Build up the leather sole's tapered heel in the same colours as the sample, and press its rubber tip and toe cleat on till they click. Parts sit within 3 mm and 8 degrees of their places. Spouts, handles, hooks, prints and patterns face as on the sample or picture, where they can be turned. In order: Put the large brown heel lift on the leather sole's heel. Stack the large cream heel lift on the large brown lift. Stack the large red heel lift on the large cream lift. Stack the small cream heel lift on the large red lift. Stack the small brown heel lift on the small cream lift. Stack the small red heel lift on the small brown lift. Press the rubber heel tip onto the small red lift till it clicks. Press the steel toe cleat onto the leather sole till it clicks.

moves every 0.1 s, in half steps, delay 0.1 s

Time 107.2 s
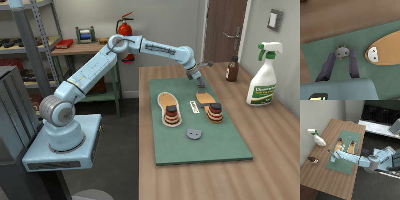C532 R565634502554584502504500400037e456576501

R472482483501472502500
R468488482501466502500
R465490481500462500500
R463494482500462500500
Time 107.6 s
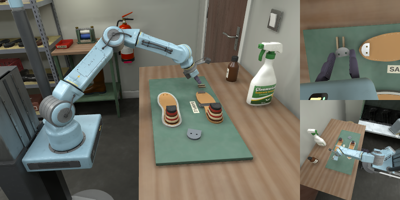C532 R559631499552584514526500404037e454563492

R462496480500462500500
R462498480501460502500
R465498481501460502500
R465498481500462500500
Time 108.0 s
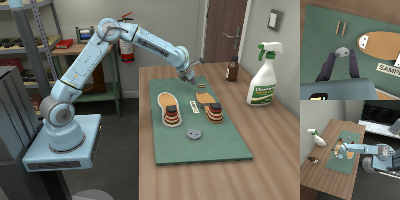C532 R551630495545584529554500416037e453553479

R463500482500462500500
R461502483501462502500
R463504482501462502500
R463504482500460500500
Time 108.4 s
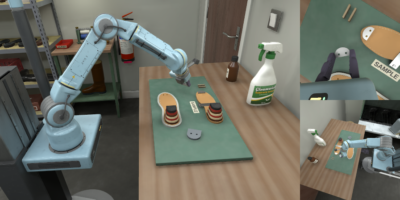C532 R542631491535584540575500434037e453548468

R463504482500462500500
R461506483500462500500
R462506484500462500500
R459506483501460502500
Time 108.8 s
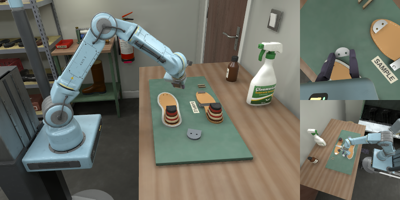C532 R534632487523584549591499459037e453545460

R461508483501462502500
R462510484500464500500
R463512486500464500500
R468510489500468500500
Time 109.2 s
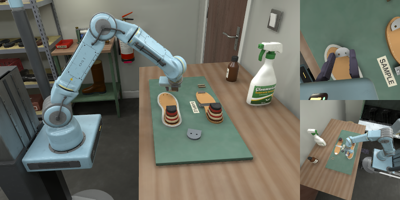C532 R525634484508584553599500486037e454544455

R475508490500474500500
R481506494500484500500
R488504496501492502500
R495502498499496503500
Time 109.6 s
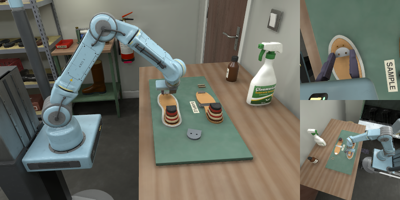C532 R520635482499584554600500503037e455544453

R499500498498498501500
hold
hold
hold
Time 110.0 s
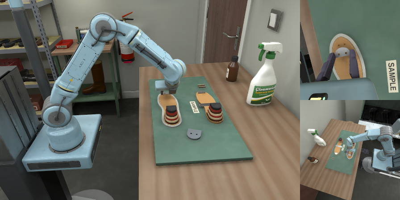C532 R520635482497584553600500505037e455544453

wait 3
R499500503
R500502506
R498504511500502500500
R496504517500504500500
R494504519500506500500
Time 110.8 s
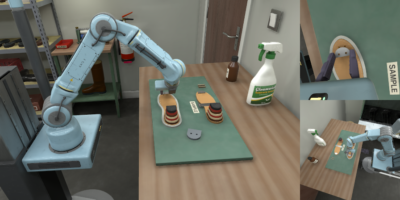C532 R519636484498585553600500503037e455544454

R496506519
R496510512500502500500
R498510507
R499510503
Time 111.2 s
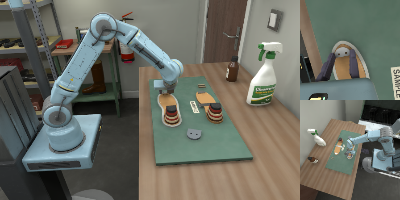C532 R519638487499584554600500501037e455545456

R501510502
R500510500
R500508500
R500506500
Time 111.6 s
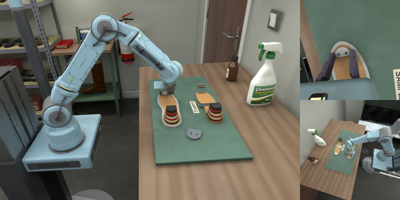C532 R519640487499584554600500501037e455545456

hold
R500504500
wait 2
R500504500500502500510
R500504500500502500508
hold
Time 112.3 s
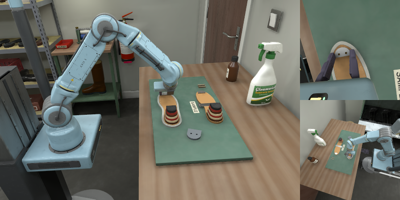C532 R519640487500584554600500500040e456546456

hold
hold
R503502501
R503496501
R503484501
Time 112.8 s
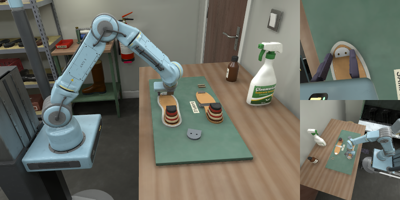C532 R519640487500584554600500500046e456546456

R494480502
R480488503
R472498506
R471500507
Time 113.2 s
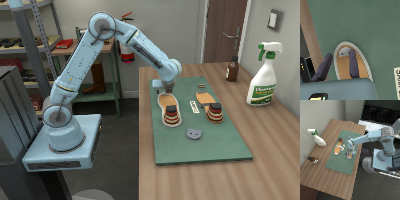C532 R515637488500584554600500500046e452543456

R479506506
R491512504
R498516501e505506509
R500520500
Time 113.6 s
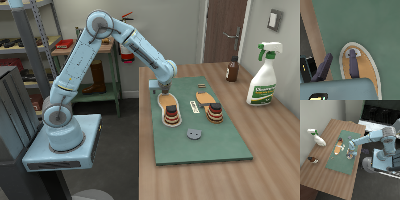C532 R513638489500584554600500500046e451542456

R500526500
R500532500
R498534501
hold
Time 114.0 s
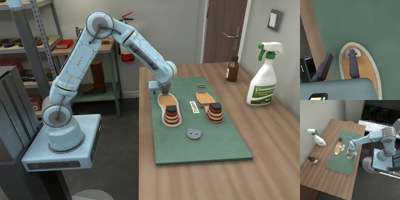C532 R513639489501583555600499500046e452543456

R498526501
R498516501
R498504501
R500490500
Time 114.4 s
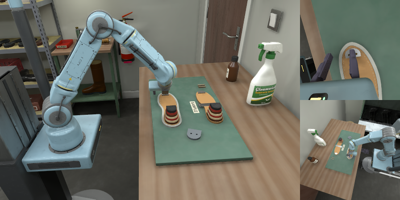C532 R513639489500584554600500500046e451543457

R506484498
R518488495
R528498494
R532504494
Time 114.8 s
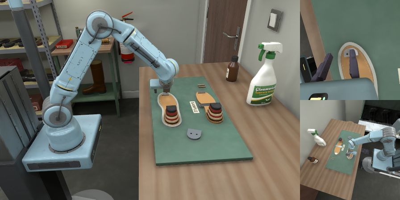C532 R516637488500584554600500500046e452543457

R524510495
R510518498
R502518499
R500510500
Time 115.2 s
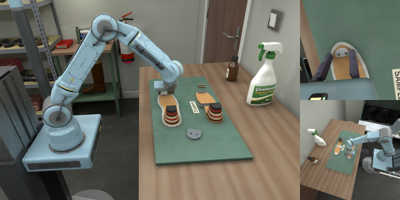C532 R519640487500584554600500500046e456546457

hold
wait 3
R498502501500500500483
hold
hold
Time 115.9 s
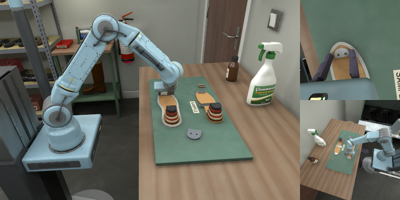C532 R519640487500584554600500500039e456546457

hold
R500498500
R500496500
R500494500
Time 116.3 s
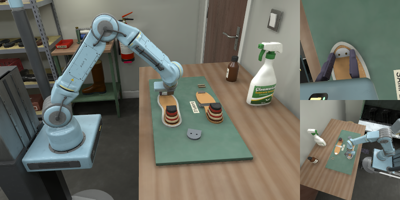C532 R519640487500584554600500500037e455546457

R500496500
hold
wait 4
R500504500
R500508500
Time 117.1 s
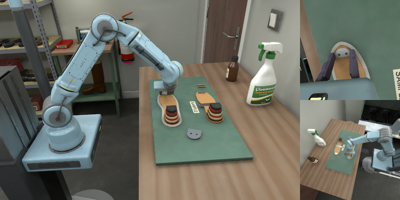C532 R519639487500584554600500500037e455545457

R500508500
hold
hold
R500504500500500500535
hold
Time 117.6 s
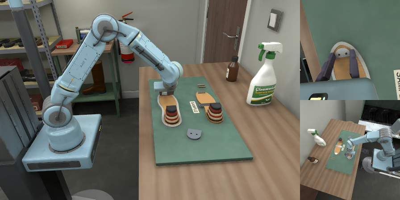C532 R519640487500584554600500500038e455546457

hold
hold
hold
hold
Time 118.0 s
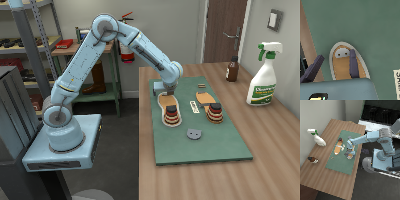C532 R519640487500584554600500500072e455546457

R500504500
R503504501
R504502500
R504496500
R502482499
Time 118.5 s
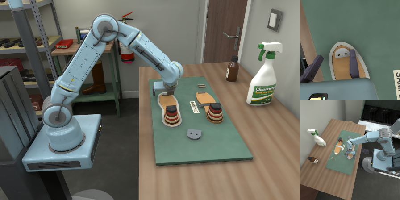C532 R519640487500584554600500500072e456546457

R497462499
R490444497
R478434493
R463428488
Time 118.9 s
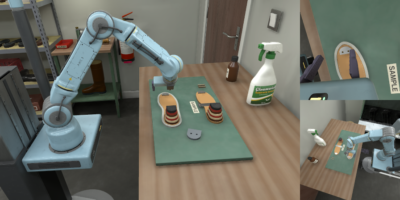C532 R517629486500584554600500500072e449541455

R450430481
R445440480
R449450483
R463464486
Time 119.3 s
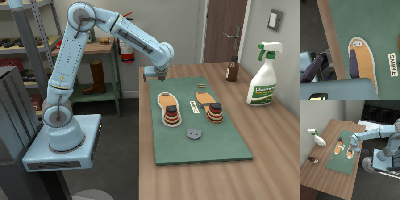C532 R506615483500584554600500500072e435532450

R479480491
R490492497
hold
hold
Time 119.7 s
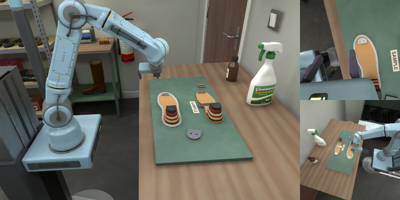C532 R503612482500584554600500500072e431531449

hold
hold
hold
hold
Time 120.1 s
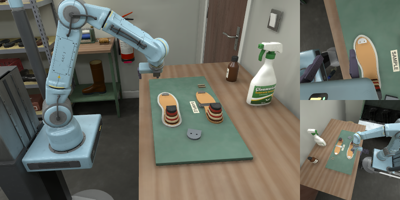C532 R503612482500584554600500500072e431531449

hold
hold
hold
hold
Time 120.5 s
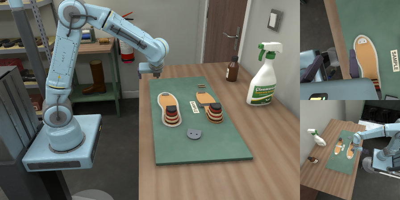C532 R503612482500584554600500500072e431531449

done
